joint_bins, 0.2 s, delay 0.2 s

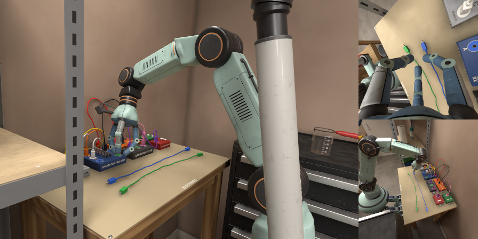R joints 4 14 88 24 83 48, 436 72 100, -23 41 -88, 47 -75 -47, 23, tips 0 -19 146, 17 10 147, -17 9 147. Torso joints 127. Base. Camera -112 595 356, 53 -83 -19, -83 -55 8

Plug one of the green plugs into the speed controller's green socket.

137 125 156 151 116 117 42 128 128 128 128 128 128 128 128 128 128 128 128 128
